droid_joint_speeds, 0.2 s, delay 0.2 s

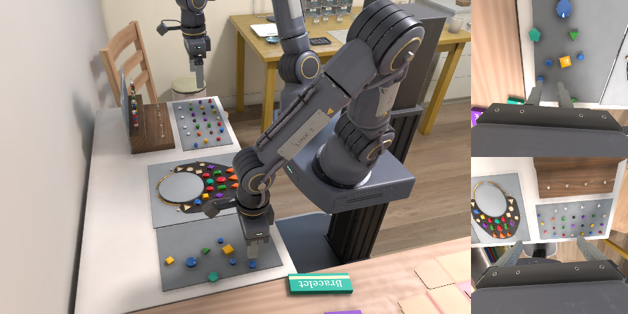R joints -12 12 6 99 -21 77 24, 408 -178 1035, 0 0 -100, 0 -100 0, 110. L joints 14 21 -5 113 -25 43 -4, 388 338 848, 0 0 -100, -6 -100 0, 29. Torso joints 464. Camera 555 830 1497, -21 -77 -61, -97 26 0

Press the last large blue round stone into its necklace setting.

[0.00, 0.00, 0.00, 0.00, 0.00, 0.00, 0.00, 0.00, 0.03, 0.00, -0.01, -0.01, 0.02, 0.00, -0.03, 0.74, 0.000]
